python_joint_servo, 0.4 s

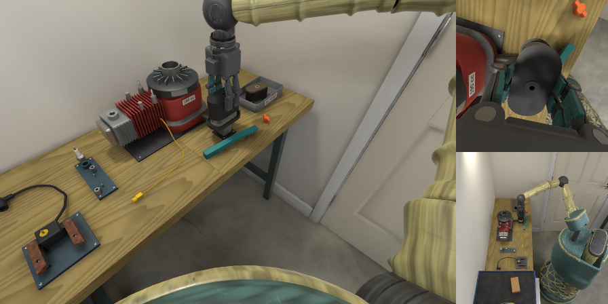R joints 129 43 59 110 -65 -79 -62, 679 -177 132, 0 0 -100, -87 -49 0, 57. Torso joints 413. Base. Camera 127 -24 502, 66 -20 -72, -29 -96 0
arm.servo_j([2.257, 0.756, 1.026, 1.928, -1.129, -1.383, -1.089])
arm.gripper.move(0.057)
torso.move(0.413)
base.move(0.000, 0.000, 0.000)

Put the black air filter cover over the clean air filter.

arm.servo_j([2.240, 0.755, 1.006, 1.942, -1.152, -1.348, -1.080])
arm.gripper.move(0.054)
